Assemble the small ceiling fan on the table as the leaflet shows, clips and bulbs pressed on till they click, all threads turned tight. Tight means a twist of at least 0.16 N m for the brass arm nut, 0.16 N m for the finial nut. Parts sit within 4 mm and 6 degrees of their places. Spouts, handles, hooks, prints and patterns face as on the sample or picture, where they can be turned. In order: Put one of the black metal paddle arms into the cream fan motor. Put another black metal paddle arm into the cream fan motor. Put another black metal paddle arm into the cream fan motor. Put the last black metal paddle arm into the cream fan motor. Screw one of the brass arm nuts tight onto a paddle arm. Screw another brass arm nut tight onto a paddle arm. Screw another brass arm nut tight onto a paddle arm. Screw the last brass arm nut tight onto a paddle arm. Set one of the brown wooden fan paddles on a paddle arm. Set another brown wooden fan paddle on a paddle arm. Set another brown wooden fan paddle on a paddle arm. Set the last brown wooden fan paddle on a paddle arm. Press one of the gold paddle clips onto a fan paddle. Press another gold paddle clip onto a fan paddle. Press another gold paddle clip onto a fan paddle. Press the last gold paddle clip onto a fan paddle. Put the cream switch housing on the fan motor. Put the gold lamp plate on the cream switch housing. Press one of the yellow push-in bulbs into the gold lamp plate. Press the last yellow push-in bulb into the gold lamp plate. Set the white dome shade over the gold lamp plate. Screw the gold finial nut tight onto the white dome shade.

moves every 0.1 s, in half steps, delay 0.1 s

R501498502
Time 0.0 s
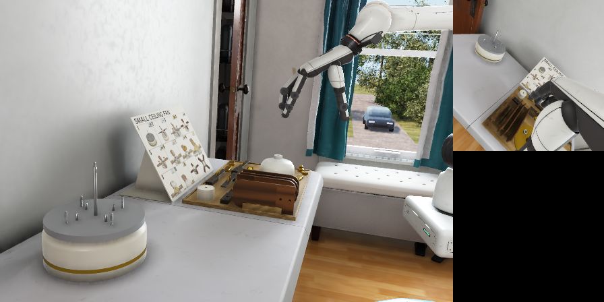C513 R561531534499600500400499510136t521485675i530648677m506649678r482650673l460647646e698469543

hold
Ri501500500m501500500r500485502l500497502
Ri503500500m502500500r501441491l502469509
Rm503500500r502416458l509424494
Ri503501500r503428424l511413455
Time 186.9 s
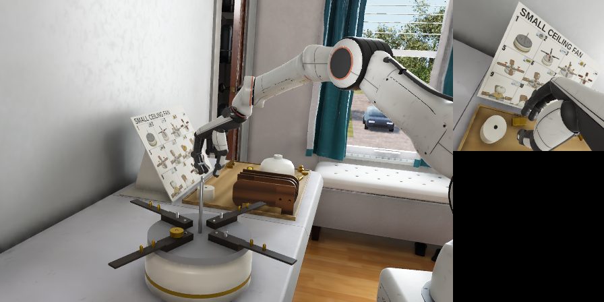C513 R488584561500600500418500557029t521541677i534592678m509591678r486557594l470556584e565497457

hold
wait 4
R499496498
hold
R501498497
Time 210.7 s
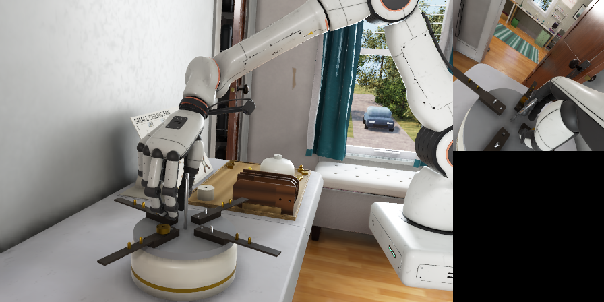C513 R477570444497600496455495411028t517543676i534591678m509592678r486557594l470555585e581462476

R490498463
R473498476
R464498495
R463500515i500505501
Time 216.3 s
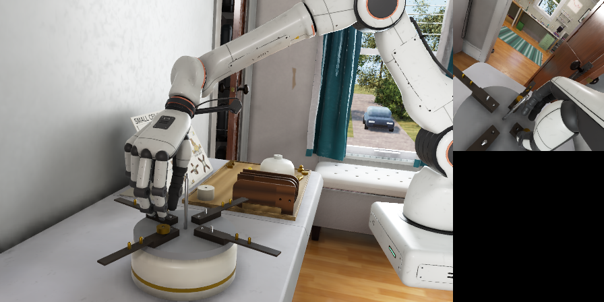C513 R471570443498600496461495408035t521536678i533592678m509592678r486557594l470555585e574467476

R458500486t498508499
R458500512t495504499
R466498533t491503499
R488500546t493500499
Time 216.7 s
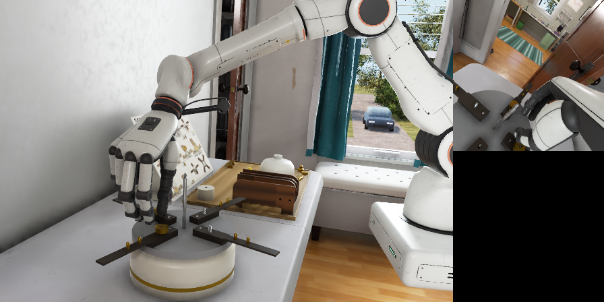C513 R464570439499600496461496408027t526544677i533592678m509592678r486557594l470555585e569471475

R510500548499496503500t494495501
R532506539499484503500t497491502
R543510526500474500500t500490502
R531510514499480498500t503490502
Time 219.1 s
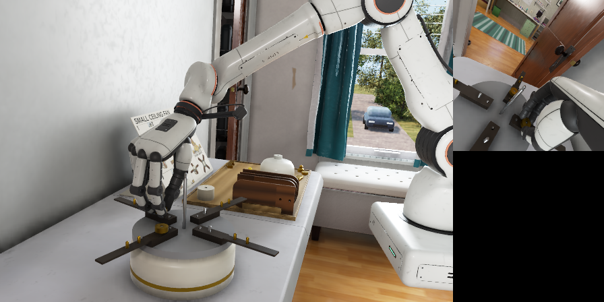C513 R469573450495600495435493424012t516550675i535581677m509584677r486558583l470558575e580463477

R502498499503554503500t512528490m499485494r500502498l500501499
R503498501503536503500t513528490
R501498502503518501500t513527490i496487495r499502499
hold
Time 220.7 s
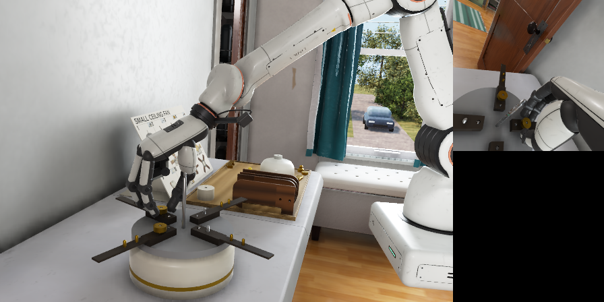C513 R469573450493600499410493457022t515544675i534587677m509590677r485561580l469559572e589458473

hold
Ri500499500r501500500l499500500
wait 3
R503498501500492500500r499500500l501500500
R503498501500478500500
R501496502498462501500t501500501i500502500r499499502l501500502
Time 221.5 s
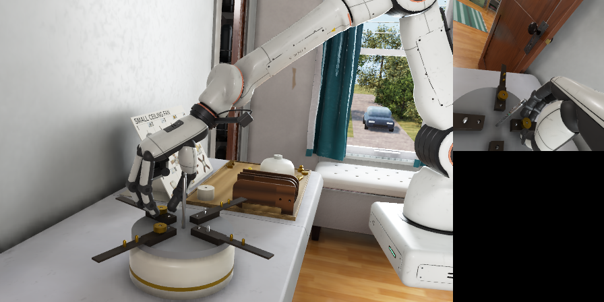C513 R469573450493600499411493455023t516544674i534586677m509590677r486561580l468559572e589458473

R499496503498446501500t503500501i500503500
R499496503497434499500t504499501i499503500r500497509l502496505
R498498501497420499500t504499501r500499506l501498504
R499498503497418499500r500499504l501498508
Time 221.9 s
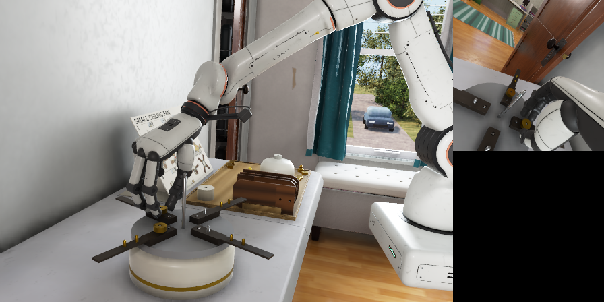C513 R468572450494600496434493425024t518544675i534589677m509590677r486559583l469558575e582462477

R499498503497426499500t501500501r500500503
R501498502499442496500l501499504
R501498502499460496500r500500503l501500502
R501498502499478498500t500502500r500500503l501500501
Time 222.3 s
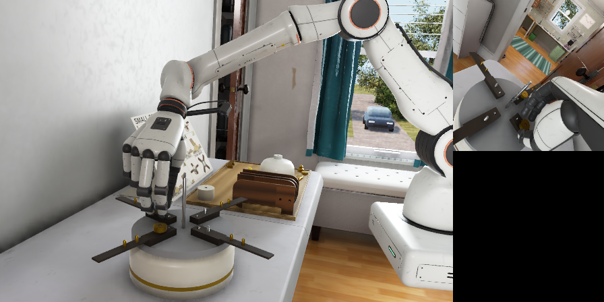C513 R468572450496600494482493402027t521542677i533589677m509590677r486558589l469556583e567473480

R501498502499490498500
Rr500499502
hold
hold
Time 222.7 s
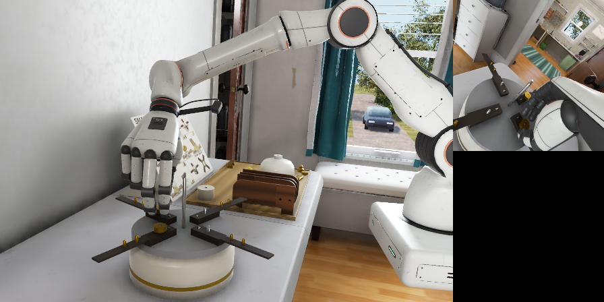C513 R468572450498600493493493401026t521543677i533589677m509590677r486558592l470556584e564476480

R503500501i500498501m500497501r500500501l500500501
R501502504i500497501m500496501
R501502504i500496500m500496500
R501502504t500501500m500499500
Rt501511497i499495498m500496498r500500499l501500499
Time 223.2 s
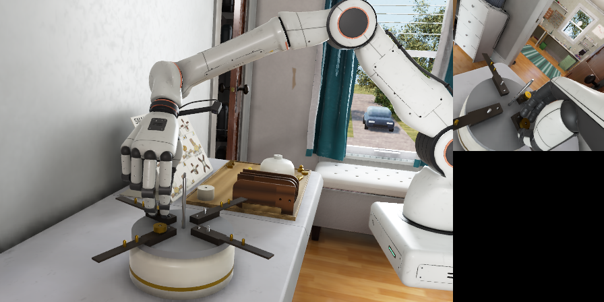C513 R468573451498600493492493401022t521543677i534587678m509586678r486557593l469556585e563476480

R501500502500504500500t502523493i498490497m500490496r500500496l501500496
R501500502500518500500t504535487i497484494m499485493
R503500501500534500500t504536486i497483494m499485493r500500496l501501496
R504500499501550502500t505535486i497483494r500500496l501501496
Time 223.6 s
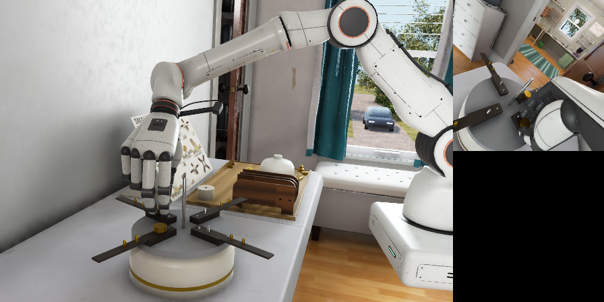C513 R468573451499600493487493401014t520548676i533584677m509583677r486557590l470556581e564475480

R502498499503564501500t507535486r500501496
R502500499503570501500t510535486m500485493r500501496l500501497
R502500499501572504500t512532488i498486495r500501496l500501497
R506498498501570504500t512528490i498486495m500490496r500501496l500501497
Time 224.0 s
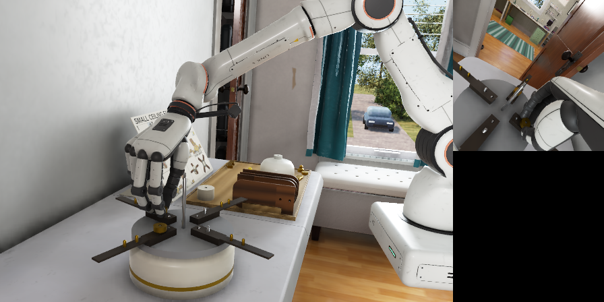C513 R468573451496600494445493417011t515549675i533583677m508581676r486558586l470557577e576466478

R507498497503566501500t513529490r499501496l500501497
R506498498503552501500t515528490l500501497
R504500499503536503500t514527491i496488496m499488495r499502498l500501498
R502500499501518502500t514525491i496489496m499487494
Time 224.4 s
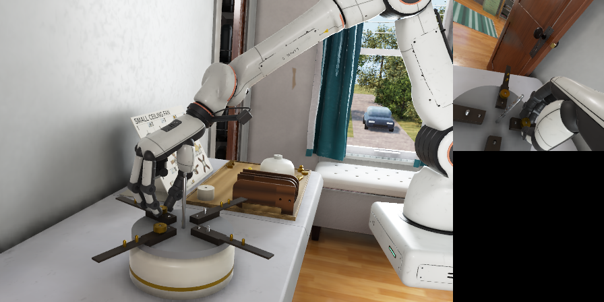C513 R468573451494600497413493450012t515550675i535582677m509584677r486558581l469559573e588459474

Rt515525492r500502499
Rt515524492r500502499
Rt516524492
Rt512518495i498492497m499490496
Rt504507499i499497499m500497499r500499500
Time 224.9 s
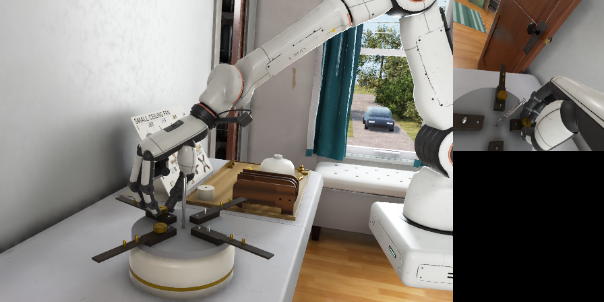C513 R468573450493600498410493457014t516548676i534582677m508584677r486561579l469559572e589458473

Rt499500500i500501500m500501500
Rt499499500i500501500
Rt500499499i500502500m500502500
Rt500498499i500502500m500503500
Rt500497499i500503499m500504500
Ri500503500m500505501
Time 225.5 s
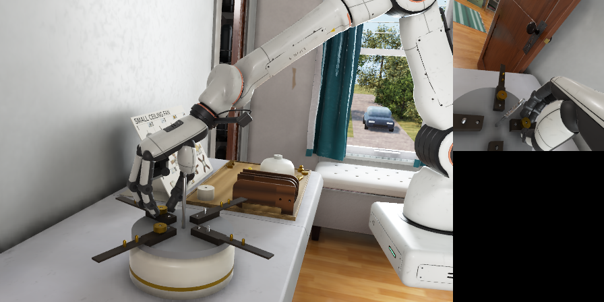C513 R468573450493600498410493457018t515546675i534585678m509586677r486560580l469559572e589458473

Ri500502500m500504501
Rm500504501
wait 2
R503498501500498500500
R503498501500488500500m500501501l499500500
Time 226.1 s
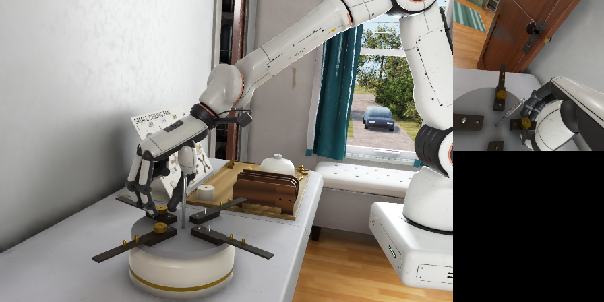C513 R468573450493600498410493457024t515544675i534588677m509591677r486560580l469559572e589458473

R500498500500474500500
R500498500500456500500
R499498503500442500500t502500501m500499500r500499502l501500502
R499496503497430499500t504500501i499501500r500499505l503496504
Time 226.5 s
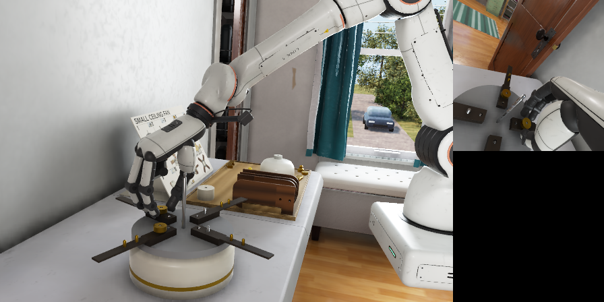C513 R468573450493600498420493440025t515544675i534588677m509592678r486560580l468559572e586460475

R499496503497418499500t505499502r500499505l501498504
R500496504497420499500i499502501r500498509l501498507
R499496503497432497500t502500501
R499498503497450497500r500499506l501499505
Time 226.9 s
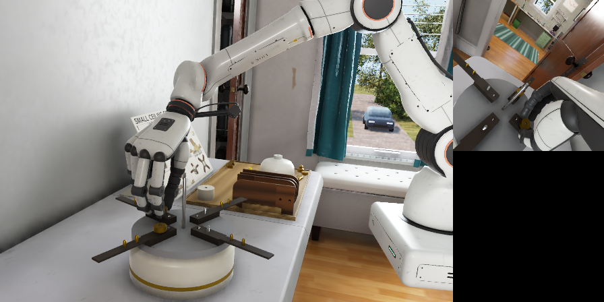C513 R468572450495600495465493407026t520542677i534589678m509591678r486558586l469557577e572468479

R499500503499466496500
R501498502499482498500
Rr500500501l501500502
R503498501r500500502
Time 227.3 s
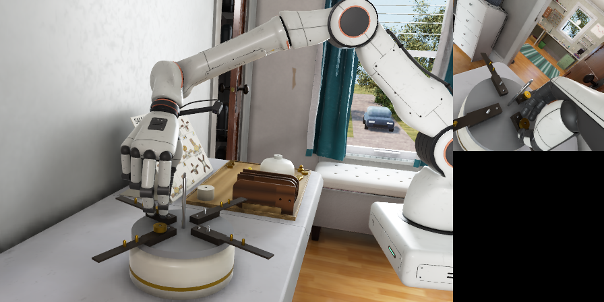C513 R468572450498600493492493401026t520543677i533590678m509591678r486557592l470556582e564476480

Rt501500500
Rt501502500i500498500l500500501
Rt501506500i500494500m500495500
R501500502t500506500i500494500
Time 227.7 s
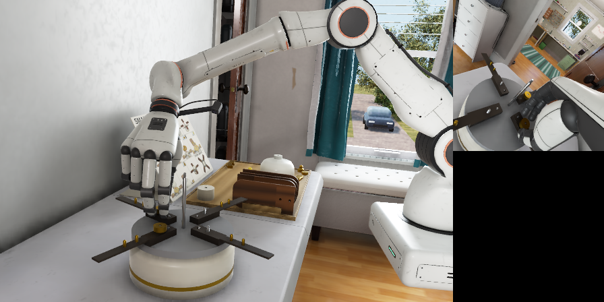C513 R468572451498600493492493401026t521543677i533590678m509591678r486557594l470556584e564476480

Rt500501499i500494499m500495500
R503502501t500503499i500498499m501500500
R503502501t501515496i499493498m500496498r500500498l500500498
Rt502526492i498489496m500491496r500500496l501500496
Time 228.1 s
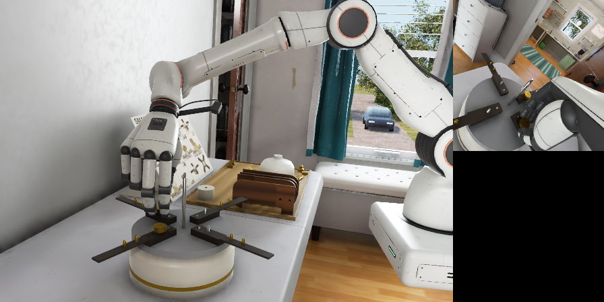C513 R468573451498600493492493401019t521545677i534585678m509585678r486557594l470556584e563476480

R503500501500510500500t504537486i497482494m499485493r500500496
R502500499500526500500t504537485i497481493r500500496l501501496
R504500499502544499500t505535486r500500496l501501496
R504500499503560501500t506532488i496484494m499488495r500500496
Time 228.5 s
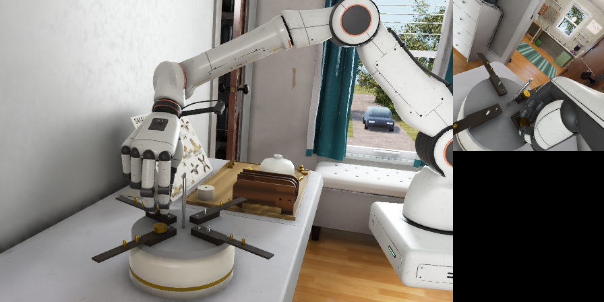C513 R468573451498600493483492402013t519549676i534583678m509583676r486557589l470556580e566474480

R504500499501570502500t508530489i496486495m499489495r500501496l500501497
R502500499501572502500t511527491i497488496r500501496l500501497
R504500499503572501500t512520494i498491497m500493497r500501496l500501497
R506498498503572503500t513516496i498492497m500497499r499501496l500501497
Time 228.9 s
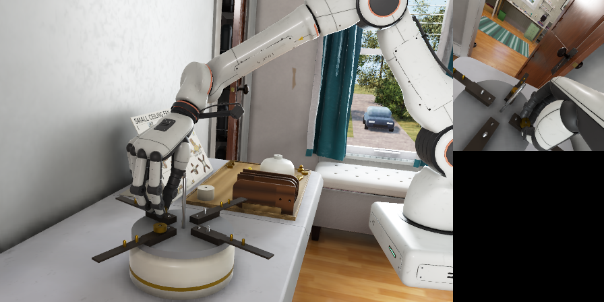C513 R468573451496600494440493421011t514550676i534583678m508582676r486558584l470557576e578464478

R506498498501560504500t514516496
R504500499501542504500r499502498l500501498
R500500500503526501500t509518494i497492497m500493497l500501499
Rt510520494i497491497m500491497r500502499
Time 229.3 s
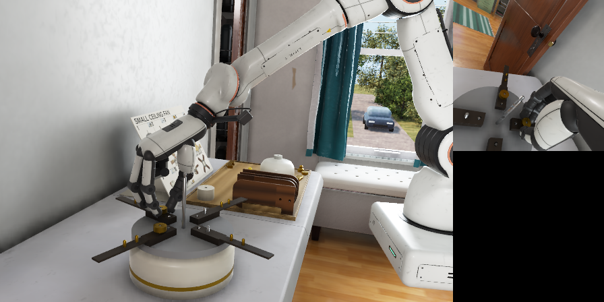C513 R469573450493600497412493453014t518548676i534582678m509585677r486559580l469559573e588459474

Rt511521493r500502499
Rt511524492i497489496m499490496
Rt512524492
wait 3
Rt509517495i498491497m500493497
Rt503505499i499498499m500498499
Rt500499500i500501500m500501500
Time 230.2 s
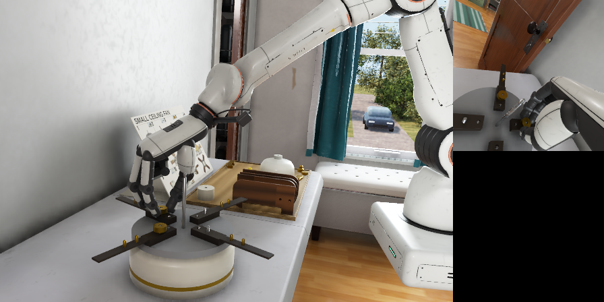C513 R468573450493600498410493457015t518548676i534583678m509585677r486561579l469559572e589458473

Rt500499500i500501500m500501500
Rt500498500i500501500m500502500
Rt501498500i500502500m500503500
Rt501495500i500505500m500506501r500499502l500499502
Rt502496500i500506500m500508501r500498506l501498505
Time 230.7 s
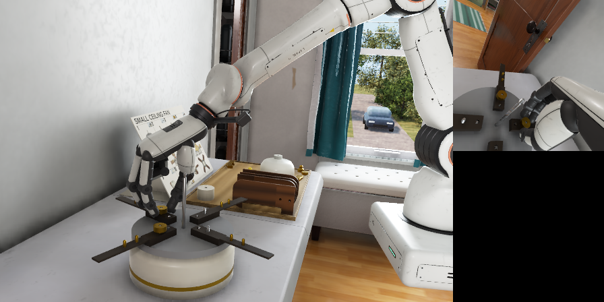C513 R468573451493600498410493457020t518545677i534586678m509586676r486561579l469559572e589458473

R503498501t502498500i500504500m500508502r500498505l502496506
Rt502500500i500501500m500506502r500498509l501498507
Rt502501500m501505502
Rr500499507l500500504
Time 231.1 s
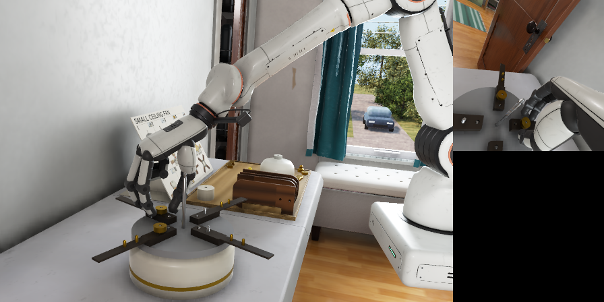C513 R468573451493600498410493457029t520542677i534591678m508593677r486558586l470556578e589458473

Rr500500503
Rm500499500r500500503l500500503
Rm500495499l501500502
hold
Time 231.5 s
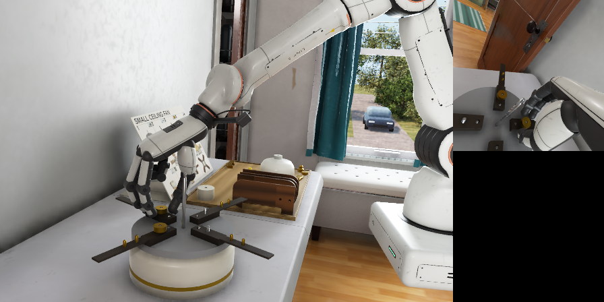C513 R468573451493600498410493457030t521542677i534591678m509596679r486558593l469556583e589458473

Rm500496499
Rt500497500i500502500m499500500
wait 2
Rm500500499
hold
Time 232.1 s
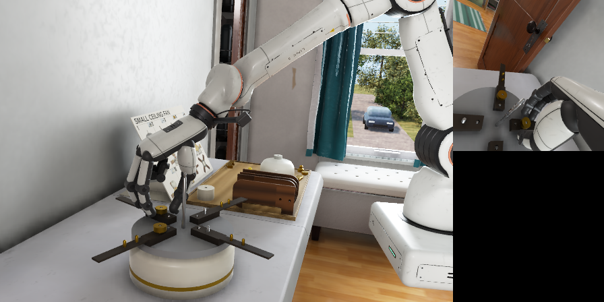C513 R468573451493600498410493457032t521540677i534593678m509594678r486558594l470556584e589458473

R503498501
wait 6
R503494501
R503480501m501499500
R503464501
R502456506500502500500
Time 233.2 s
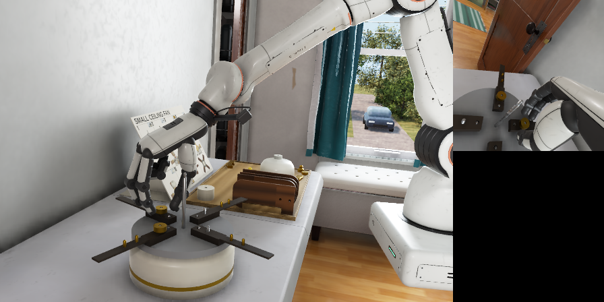C513 R468571451493600498410493457032t521540677i534593678m509593678r486558594l470556584e590458473

R507460519500506500500m499500500
R517470549499514496500
R530478581499522492500
R536484608501530491500
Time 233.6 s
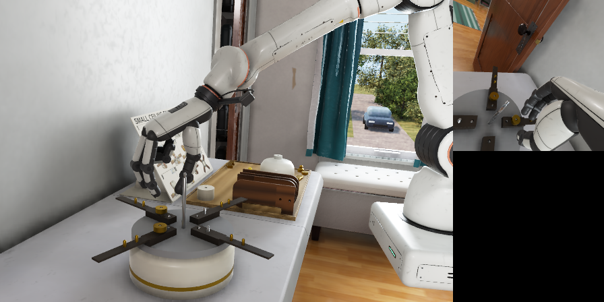C513 R471563458495600498407495464032t521540677i534593678m509593678r486558594l470556584e595456474

R540490618501534491500
R542494623500536489500
R545496626502538488500
R546498628503538490500
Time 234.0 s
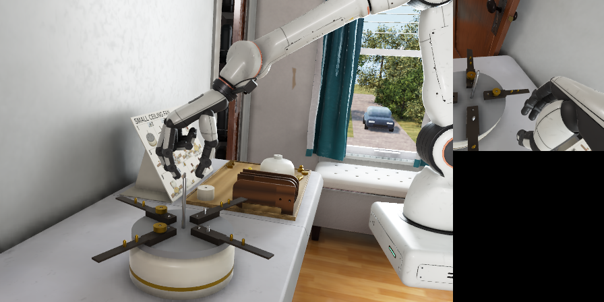C513 R480561483501600497401501490032t521540677i534593678m509593678r486558594l470556584e603453478

R545500624503538492500
R544502627503538492500
R544504629503538492500
R545504626504538494500
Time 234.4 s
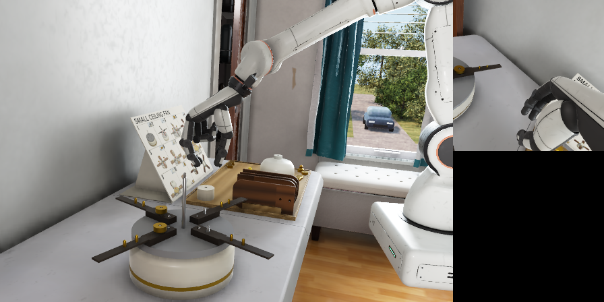C513 R490561510505600496402506518032t521540677i534593678m509593678r486558594l470556584e608452480

R544506622504538494500
R545506624504538494500
R545508626505538496500
R545510626506538498500
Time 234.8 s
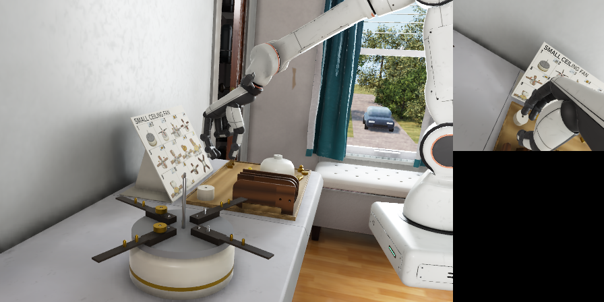C513 R500563537507600495411509545032t521540677i534593678m509593678r486558594l470556584e609452484

R546512628506540498500
R545512624506538498500
R546514622506536500500
R547516625506538500500
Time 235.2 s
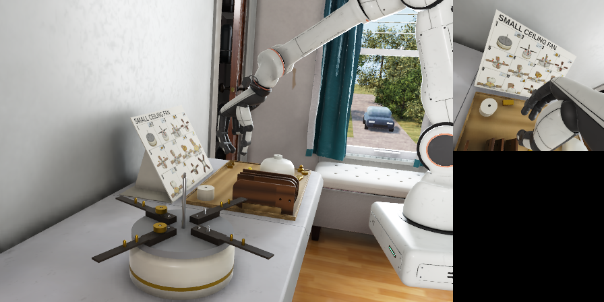C513 R509565564506600494428509569032t521540677i534593678m509593678r486558594l470556584e606454490

R546518622506538500500
R546522622509536501500
R546528622509536501500
R544532618508536503500
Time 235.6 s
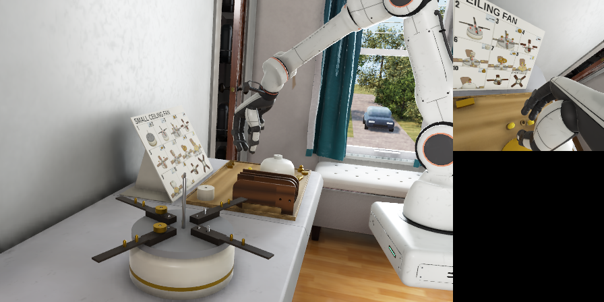C513 R519570590504600495450506586032t521540677i534593678m509593678r486558594l470556584e602457499

R543538614510534503500
R537544593509528501500
R528546571507522502500
R516540541507512502500
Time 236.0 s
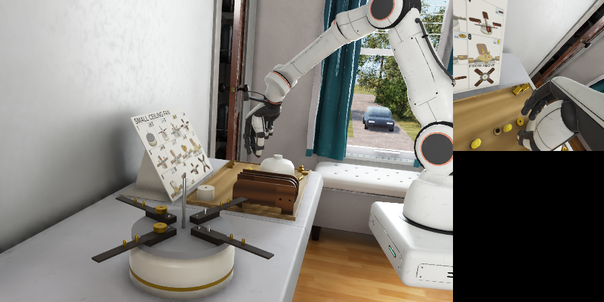C513 R528579613501600498471502596032t521540677i534593678m509593678r486558594l470556584e598463511

R507530519504506500500
R501514504
hold
hold
